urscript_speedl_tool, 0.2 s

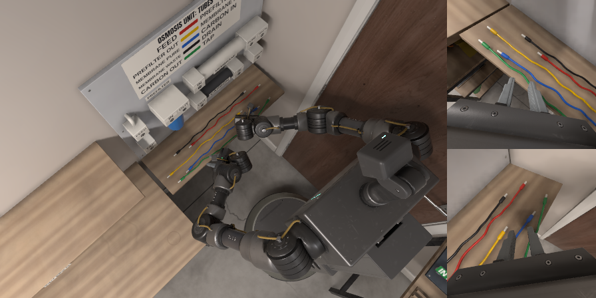R 131 1402 630, 17 73 67, 99 -15 -9, 25. L -50 1403 398, -63 74 24, 32 -4 95, 29. Base. Camera 2321, 1 95 31, 100 -1 0

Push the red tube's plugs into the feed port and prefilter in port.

speedl(in_tool([0.108, -0.040, 0.130, -0.27, -0.01, 0.20]), a=5) # right
rq_move(196) # right
speedl(in_tool([0.051, 0.087, 0.074, 0.31, 0.03, -0.41]), a=5) # left
rq_move(189) # left
set_base([0.000, 0.000, 0.00])
